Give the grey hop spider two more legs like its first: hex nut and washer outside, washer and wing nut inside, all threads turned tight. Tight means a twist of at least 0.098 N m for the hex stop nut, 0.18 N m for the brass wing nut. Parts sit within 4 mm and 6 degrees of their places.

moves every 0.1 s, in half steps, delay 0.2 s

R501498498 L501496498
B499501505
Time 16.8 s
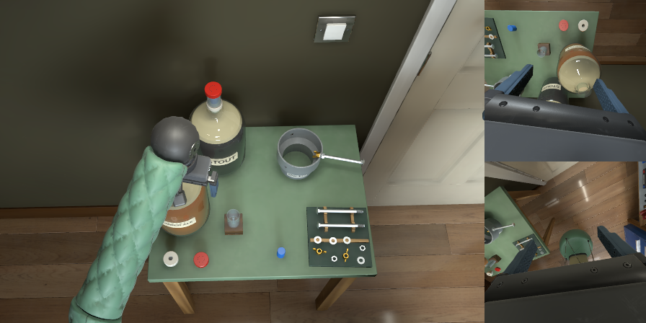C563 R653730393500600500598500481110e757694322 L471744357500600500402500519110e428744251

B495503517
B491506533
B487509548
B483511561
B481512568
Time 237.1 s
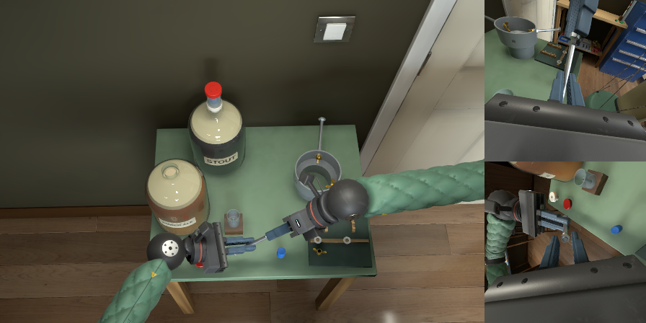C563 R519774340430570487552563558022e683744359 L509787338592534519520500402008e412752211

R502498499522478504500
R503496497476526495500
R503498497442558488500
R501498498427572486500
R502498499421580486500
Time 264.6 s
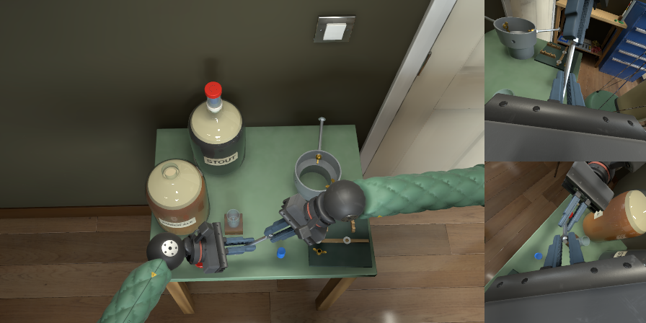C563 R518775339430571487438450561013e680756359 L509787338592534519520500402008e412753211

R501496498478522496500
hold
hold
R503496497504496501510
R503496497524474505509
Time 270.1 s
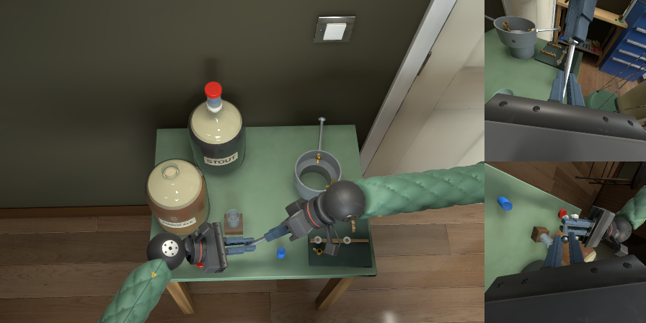C563 R518775339430570487445435448013e681752359 L509787338592534519520500402008e412753211

R501496498423580485500
R501496498420580484500
R501498498421580486500
R502498499425576487500e493520498
R502498499432568489500
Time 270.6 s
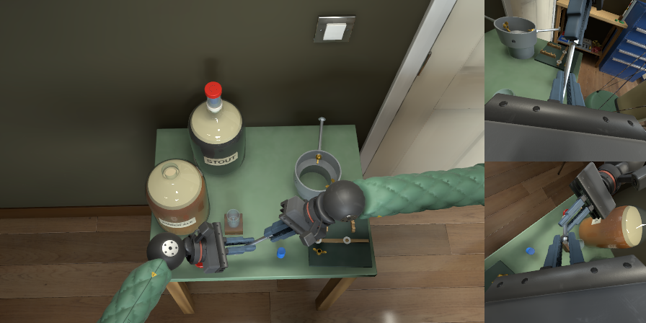C563 R518775339431571487432441544013e680755359 L509787338592534519520500402008e412752211

R501496498452548491500
R501498498478524496500
R501496498496506499500
hold
R502498499500500500510
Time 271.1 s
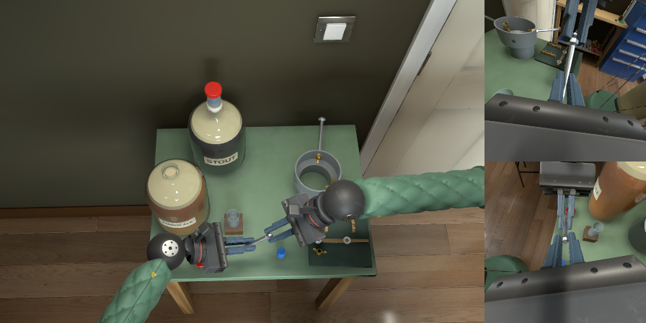C563 R517775339430570486463481591013e680758358 L509787338592534519520500402008e412752211

R502498499516484504509
R501498498540462507500
R503496497562440511500
R503496497571428515500e499488502
R502496499577422515500
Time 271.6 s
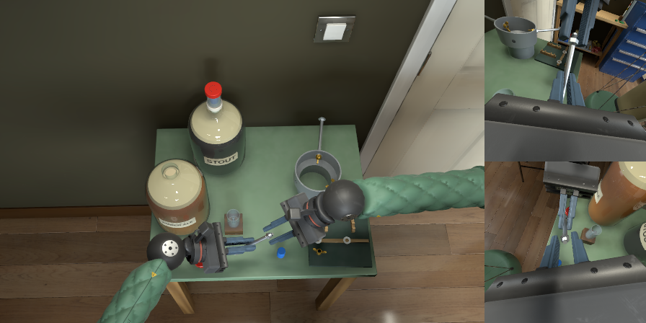C563 R517776339430570486452469582022e679758358 L509787338592534519520500402008e412752211

R502496499580420516500
R501496498580420516500
R504498499577420515500
R502496499579420514500e492488502
R502496499580420516500
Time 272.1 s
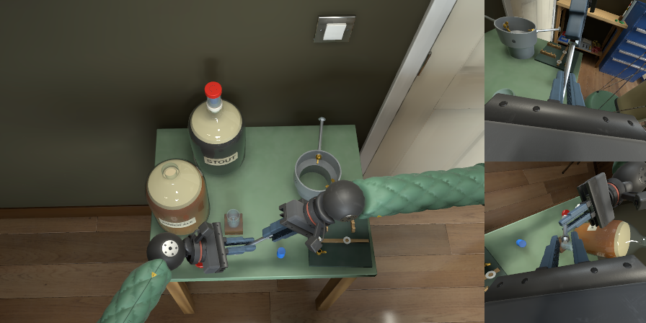C563 R517775339430570487429430500022e680754359 L509787338592534519520500402008e412752211

R501496498580420516500
R503498497580422516500e496492501
R501498498580420516500
R502498499579420514500
R502496499577422515500
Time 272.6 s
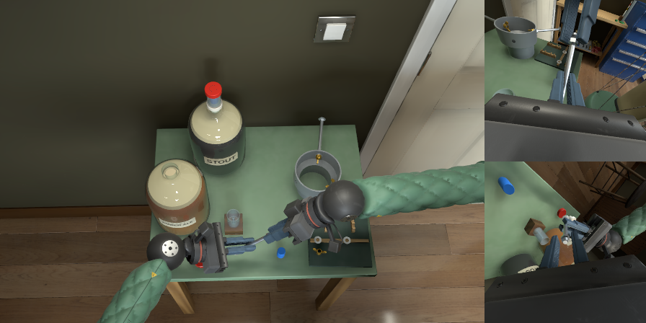C563 R517775339430571487470455416022e680750359 L509787338592534519520500402008e412752211

R504496499580420516500
R503498497579420514500e494490502
R501496498579420514500
R501496498580420516500
R502498499580420516500
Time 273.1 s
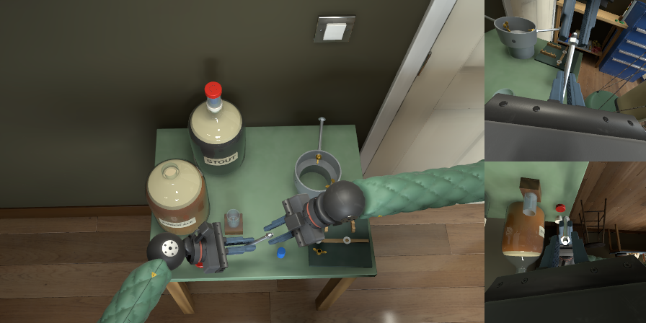C563 R517776339430571487540523411022e681747359 L509787338592534519520500402008e412753211

R504498499579420514500
R502496499579420514500e494492502
R501496498577422515500
R501496498580420516500
R503498497580420516500
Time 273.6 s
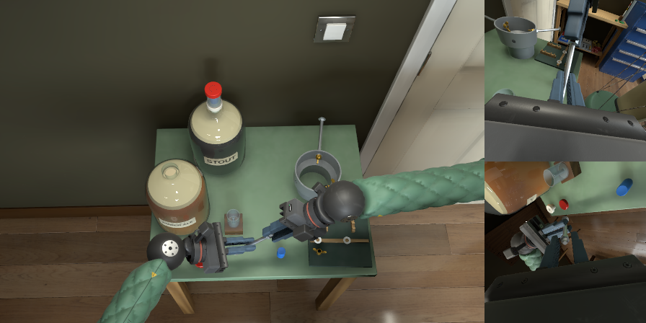C563 R517776339430570487572569491022e681745360 L509787338592534519520500402008e412753211

R504498499579420514500
R502496499577424513500e490498501
R501496498570430513500
R501498498540458509478
R504498499491508498500
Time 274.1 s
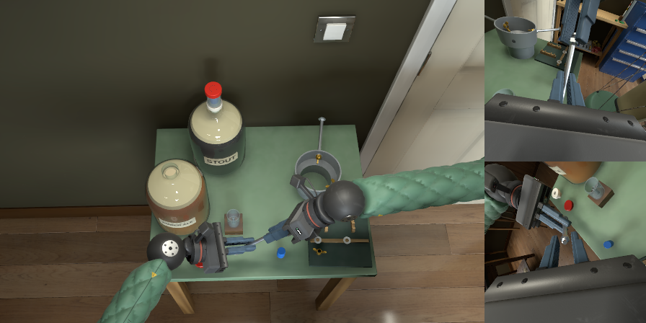C563 R517776339430570487535550579022e681743360 L509787338592534519520500402008e412753211

R502496499452548491500e496504501
R502496499431570487500
R501496498423578485500
R501496498421580486500
R504498499423580485500
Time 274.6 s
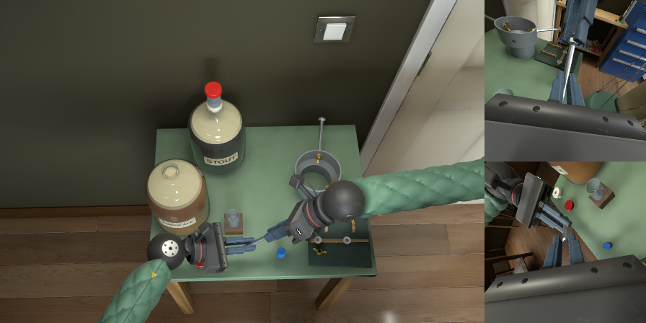C563 R517776339430570486544558569013e681743360 L509787338592534519520500402008e412753211

R504498499423580485500
R502496499423580485500e492510500
R502496499421580486500
R502496499423580485500
R502498499423580485500
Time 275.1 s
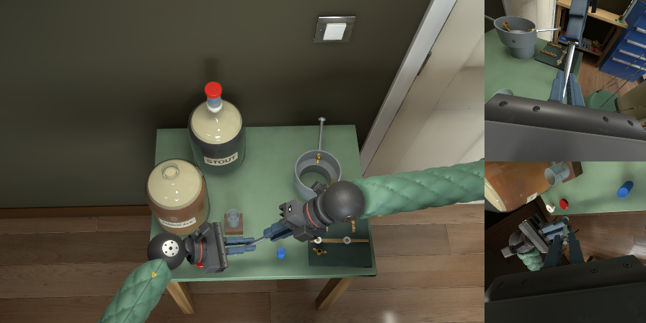C563 R517776339430570487571566474013e681745360 L509787338592534519520500402008e412753211

R502496499421582486500e494512500
R502498499423580487500
R504496499421582486500
R503498497423580485500
R502496499421580486500
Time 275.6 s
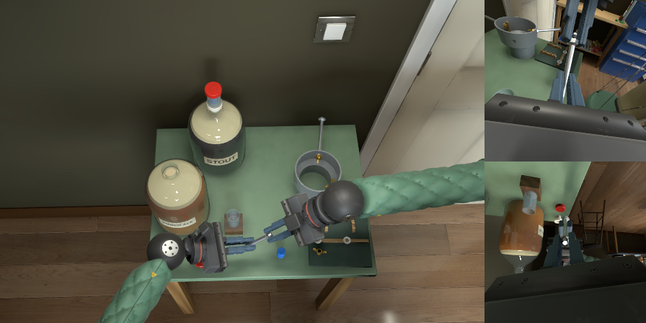C563 R517776339430570487529511405013e681747359 L509787338592534519520500402008e412753211

R502496499423580485500e494512500
R502498499420582484500
R501496498423580485500
R502498499423580485500
R502496499421580486500e491516498
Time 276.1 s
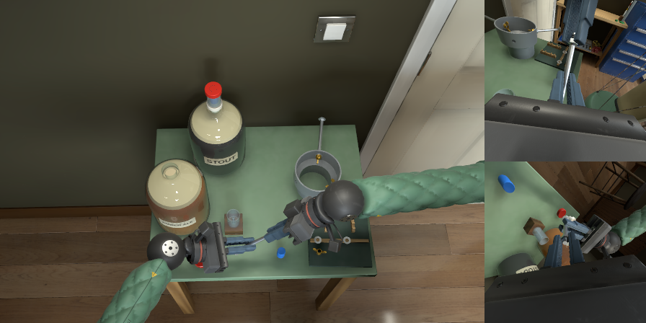C563 R517776339430571486459446426013e680751359 L509787338592534519520500402008e412753211

R502498499423580485500
R503496497423580485500
R503498497421580486500
R502498499421580486500e491518498
R502496499423578485500
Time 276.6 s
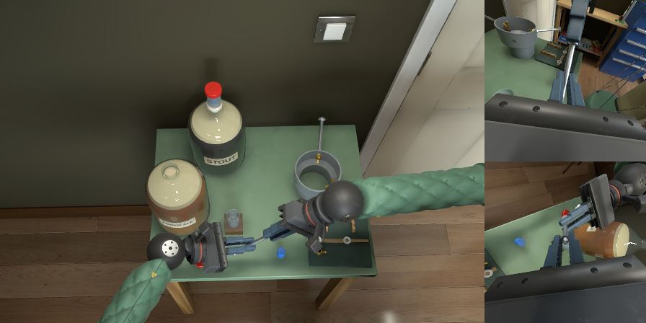C563 R517776339430570487428432517013e680754359 L509787338592534519520500402008e412752211

R502496499431570487500
R501496498443558490500
R502496499467534495500
hold
hold
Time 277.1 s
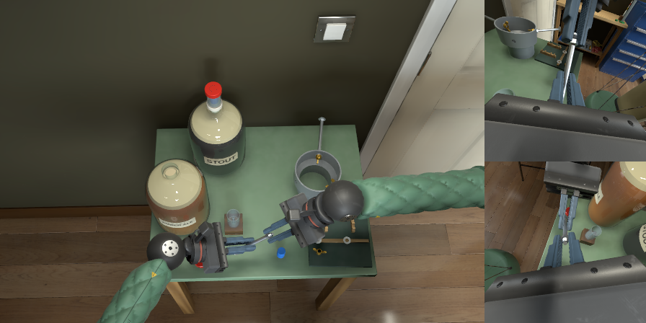C563 R517776339430570486459476588013e679758358 L509787338592534519520500402008e412753211

R504498499526476505510
R504498499551450510509
R502496499569434513500
R501496498575426513500e495482504
R501496498579420514500
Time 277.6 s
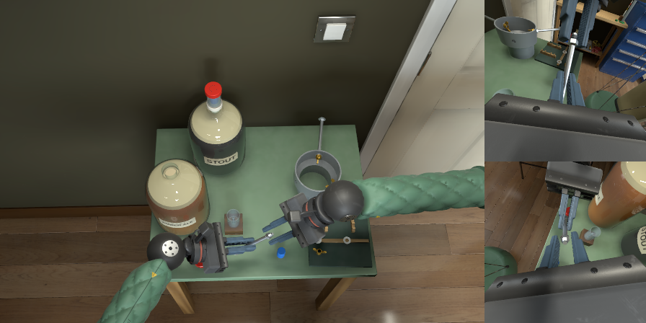C563 R517776339430570486449465578023e679758358 L509787338592534519520500402008e412753211

R501496498580418516500
R503498497578422517500
R503496497580420516500
R503496497581420514500e492486502
R501496498579420514500
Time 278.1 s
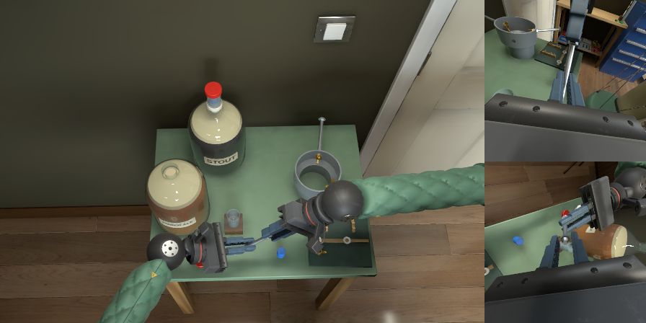C563 R517776339430570487430429493022e680754359 L509787338592534519520500402008e412753211

R501498498577422515500
R502498499580420516500e496494501
R504496499580420516500
R504496499579420514500
R501498498579420514500
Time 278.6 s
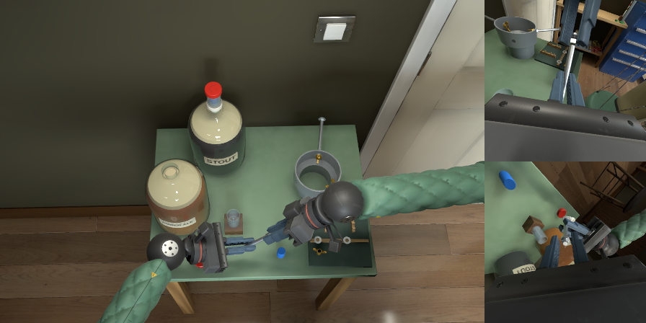C563 R517776339430571487476460412022e680750359 L509787338592534519520500402008e412752211

R501496498577422515500e494490502
R501496498580420516500
R502496499580420516500
R504498499577420515500
R504496499579420514500
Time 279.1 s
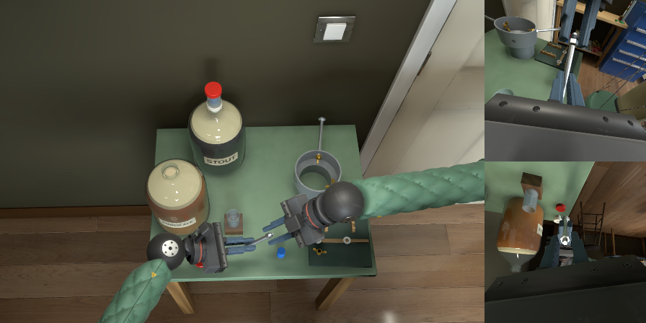C563 R517776339430570487545529415022e681746360 L509787338592534519520500402008e412753211

R501496498579420514500
R501498498580420516500e496494501
R501498498578422517500
R504496499579422514500
R504496499579420514500
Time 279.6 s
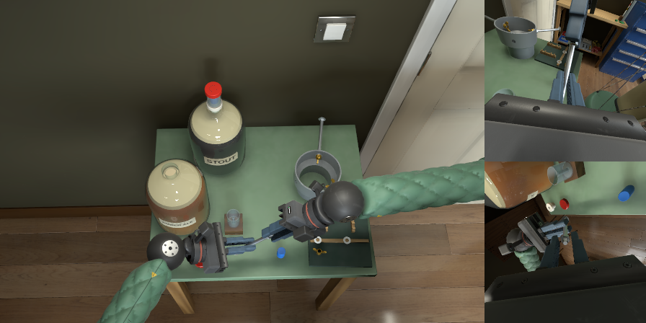C563 R517776339430570487571571500022e681745360 L509787338592534519520500402008e412753211

R501496498579420514500
R501498498573428514500
R501496498562438511478
R504496499522476504500e492502500
R504496499474526495500
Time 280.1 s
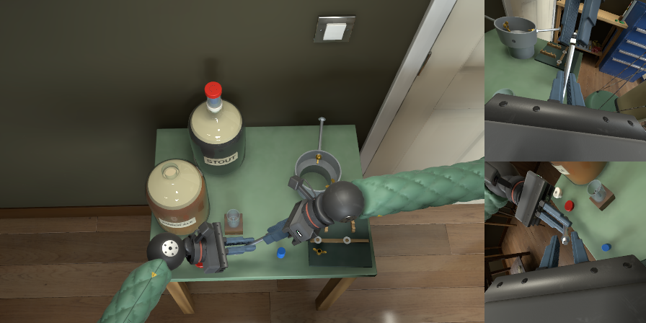C563 R517776339430570487531546583022e681743360 L509787338592534519520500402008e412752211

R504498499441560490500
R503498497427574486500
R501498498423578485500e490506501
R501496498420582484500
R501496498420582484500
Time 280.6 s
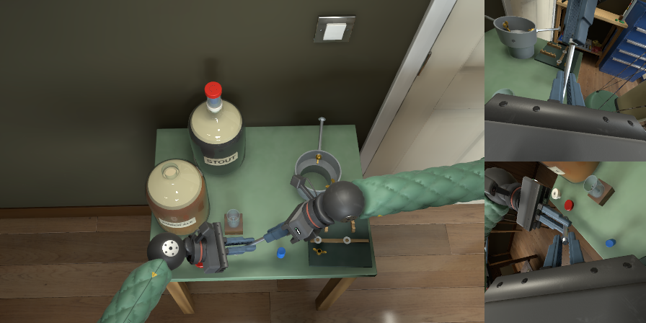C563 R517776339430570487548561563013e681744360 L509787338592534519520500402008e412752211

R502496499421580486500
R504498499419580486500
R504498499423578487500
R501496498423580485500
R501496498421580486500e494512500
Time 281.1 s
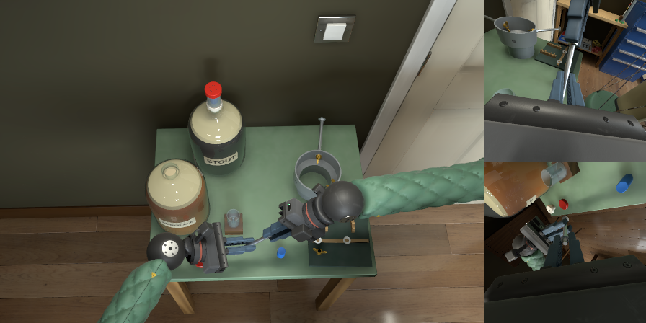C563 R517776339430570487570563467013e681746360 L509787338592534519520500402008e412753211

R501498498421580486500
R504498499423580485500
R504498499421582486500
R502496499421580486500e489516499
R502496499420580484500 L501496498
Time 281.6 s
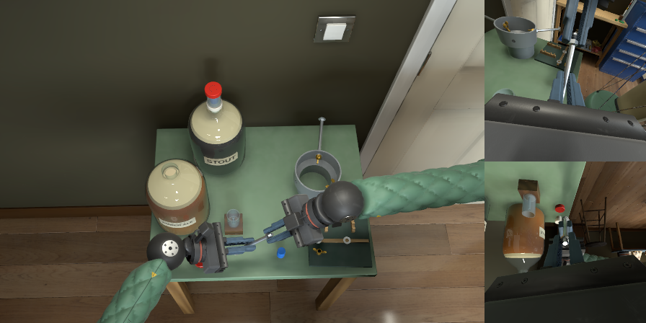C563 R517776339430571487524506403013e680748359 L509787338592534519520500402008e412753211

R501496498420582484500
R501498498423582485500
R502498499423582485500
R504498499423580485500e489512499
R504496499421580486500
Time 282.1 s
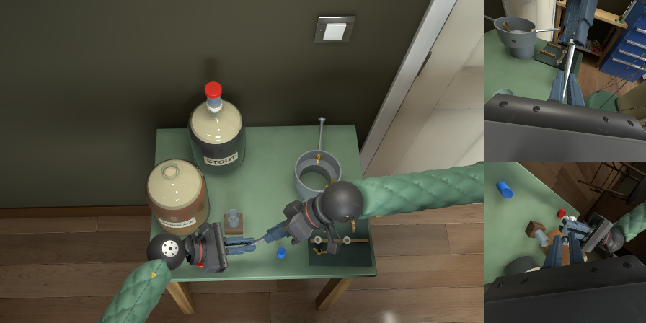C563 R517776339430570487455443432013e680751359 L509787338592534519520500402008e412752211

R502496499420580484500
R502498499420580484500
R501498498423580485500
R504498499421582486500e493518498
R502496499427576486500
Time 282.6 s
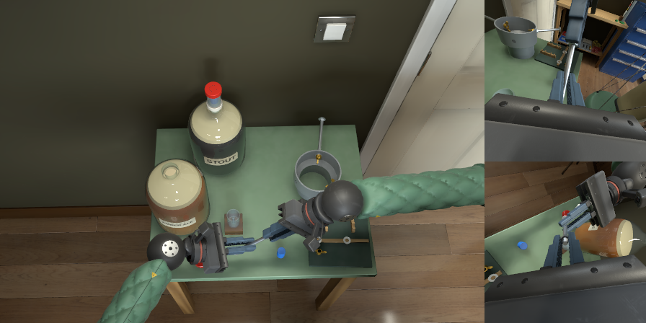C563 R517776339430570486429434524013e679755359 L509787338592534519520500402008e412752210

R502496499433568486500
R501496498454546491500
R502498499476524497500
hold
hold
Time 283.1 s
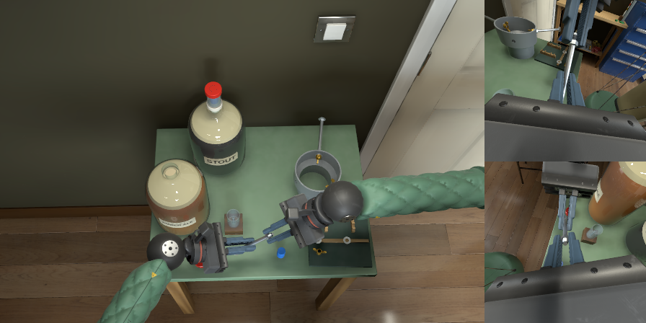C563 R517776339430570486460478589013e679759358 L509787338592534519520500402008e412753211

R504496499506496500510
R504496499526476505509
R501498498548452509500
R501498498566434512500e497486503
R501496498575424515500
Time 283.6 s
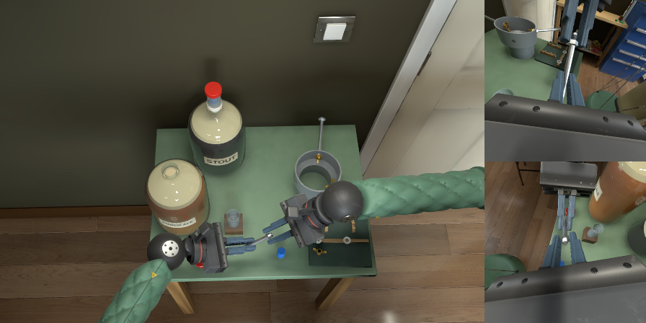C563 R517776339430570487457474587023e679758358 L509787338592534519520500402008e412753211

R504494499578420517500
R503496497580420516500
R503498497579422514500
R501498498581420514500e497486503
R502496499579420514500
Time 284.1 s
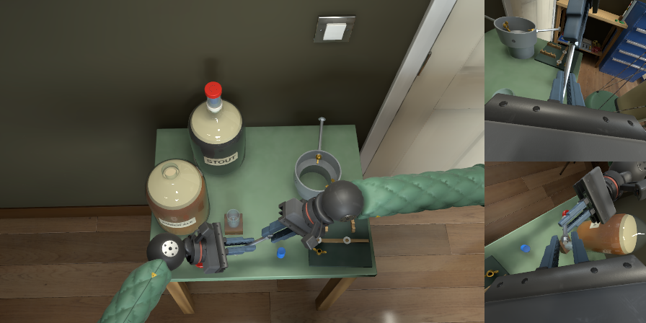C563 R517776339430570486428431513022e680755359 L509787338592534519520500402008e412753210

R502496499580420516500
R501498498578420517500
R503496497577422515500e494488502
R504496499579420514500
R502496499577422515500
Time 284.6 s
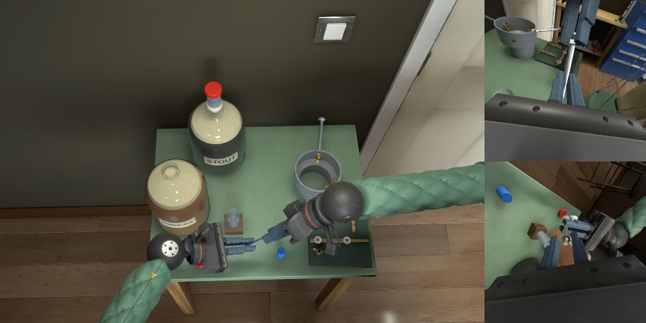C563 R517776339430570487462448423022e680751359 L509787338592534519520500402008e412752210

R501498498578420517500
R501496498580420516500e496494501
R504496499579422514500
R502496499579420514500
R501498498580420516500
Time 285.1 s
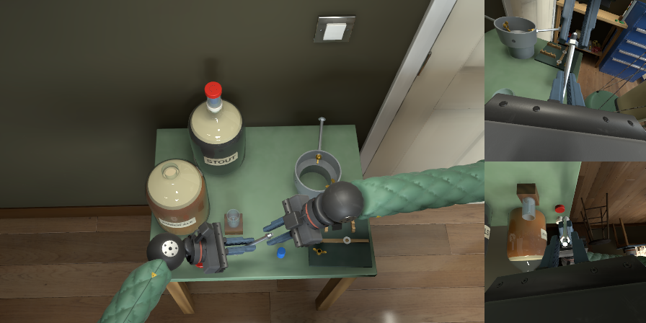C563 R517776339430570487532515407022e680748359 L509787338592534519520500402008e412752210

R501496498578422517500
R503496497579420514500e494490502
R504496499581418514500
R502496499579422514500
R501496498580420516500
